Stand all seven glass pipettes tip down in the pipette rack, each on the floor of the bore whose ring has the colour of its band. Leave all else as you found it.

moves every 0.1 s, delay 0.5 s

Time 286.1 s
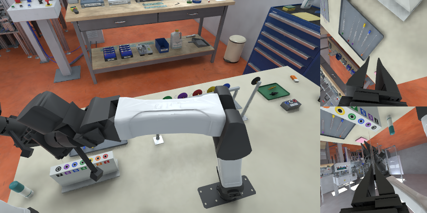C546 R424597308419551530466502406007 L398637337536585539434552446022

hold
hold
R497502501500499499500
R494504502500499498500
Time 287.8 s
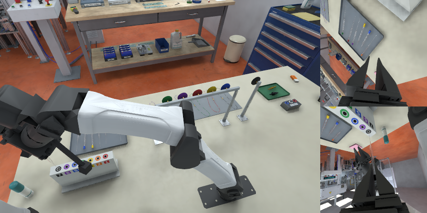C546 R416600307425562521477506403007 L398637337536585539434552446022

R498506501
R498506501500500499500
R499503501
hold
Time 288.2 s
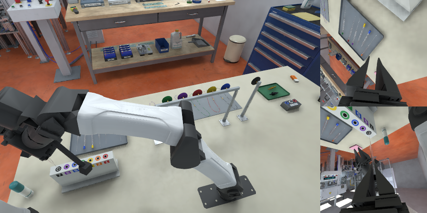C546 R416601307425563522477506403007 L398637337536585539434552446022

hold
hold
R498505500499500498500
R497510501499500497500
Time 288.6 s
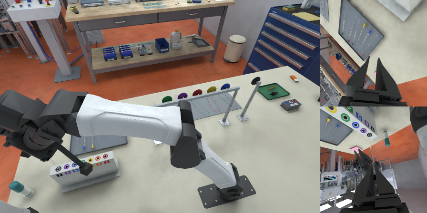C546 R415603308426563522477506403007 L398637337536585539434552446022

R496516501499500496500
R496515501
R497509500
R499504500
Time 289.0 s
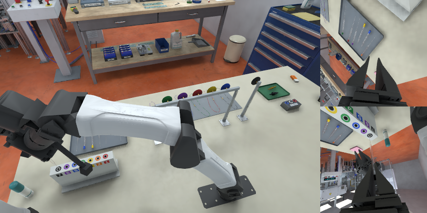C546 R415604308426564522477506403007 L398637337536585539434552446022

hold
hold
L490500496503498501500
R499500500 L481501492506496502500
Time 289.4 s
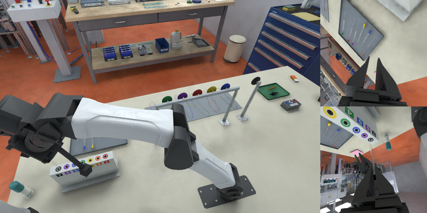C546 R414608308428567521477506403007 L398637337536585539434552446022

R498504500499500499500 L475501489508495503500
R498509500499500498500 L476501489508495503500
R497517500499499497500 L483500492505496503500
R496523499499499496500
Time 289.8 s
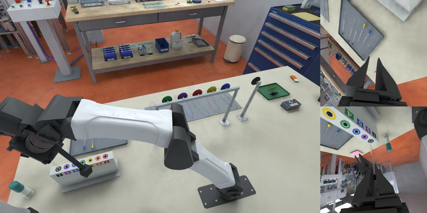C546 R414609308429567521477506403007 L397637337535585540434553446022

R496528499499500497500 L499500499501500500500
R498529500499500498500 L500500500
R499529501
R500524501
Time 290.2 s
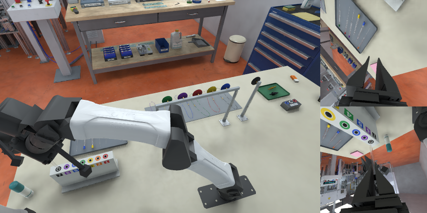C546 R413612308430568520478506403007 L388637333529582549436555446022

R499514501
R499508501
R498504501
hold
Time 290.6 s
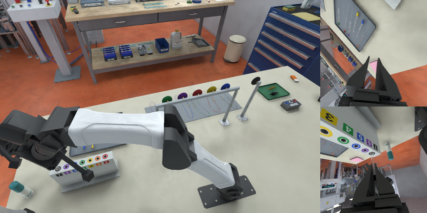C546 R412622308432571519478505403007 L388637333529582550436555447022

hold
R498503501500500500509
hold
hold
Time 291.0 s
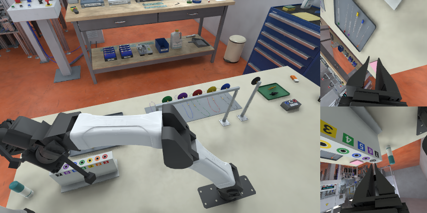C546 R412625308432571519478505403007 L388637333529582550436555447022

hold
R499499500
R500495500
R502490499
R505480498 L503500503499501500500
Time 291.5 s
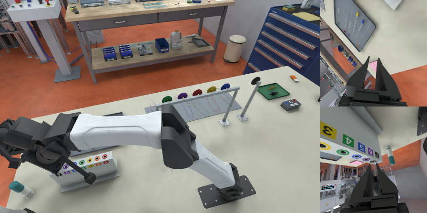C546 R412626308433571519478505403016 L388637333529582550436555447022

R509473501499500500506 L506500506497502501500
R515469507497500501500 L511502512493505502500
R520473514494500501500 L517504517490507502500
R524482527490501502500 L524506522488509503500
R529489537486500503500 L529507525486510505500
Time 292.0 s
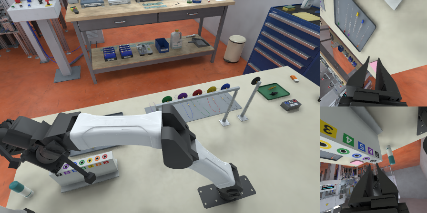C546 R413624307432571519478505402016 L388637333529582550436555447022

R537497541483500503500 L534508526485511507500
R544502541483499504500 L537510525485511509500
R550504538483499506500 L540511523486511510500
R553504531484499507500 L542513520487511511500
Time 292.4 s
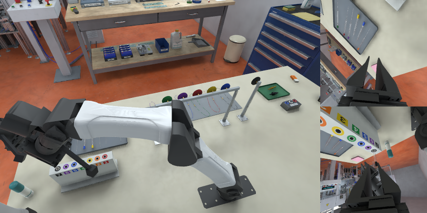C546 R418613311431571515478500402022 L393638338530586540431549447022

R551505523485499508500 L545513518489512512500
R547505517487499508500 L546514516490512512500
R536504510491499506500 L543513513492511512500
R525503505494499504500 L538511509494509511500
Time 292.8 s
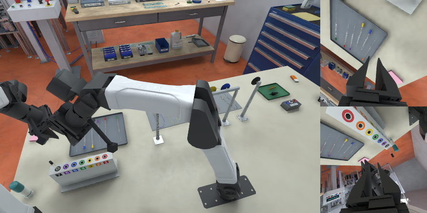C546 R432612327427569501479479405022 L406641348526595519420532450022

R514501502 L529508505496507508500
L521505503497504506500
L511503501498502503500
R500500499
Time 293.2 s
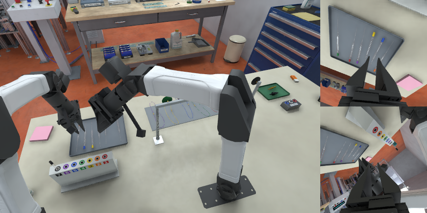C546 R450614335421560488483460410022 L422646355513599503409513460022

hold
hold
L498503502500500501492
L496506504
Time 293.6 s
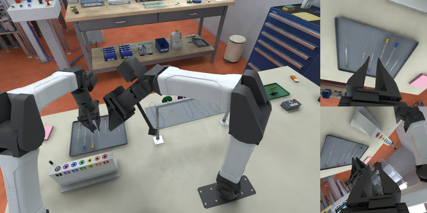C546 R455615336419557486484456412022 L432649357503600497406502467022

L494510508
L493514510
L493517510500499500500
L494518508
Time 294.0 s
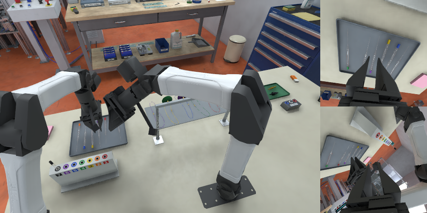C546 R455615336419558486484456412022 L433649357502600497405501468018

L495516505
L497514502
L499511501
L499508501
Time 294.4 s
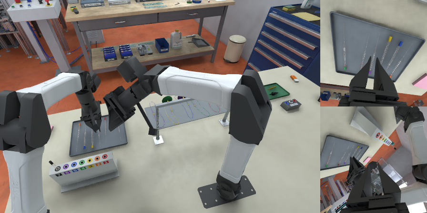C546 R455615336419558486484456412022 L431654360502600497406501467014

hold
hold
L500501500500500500493
hold
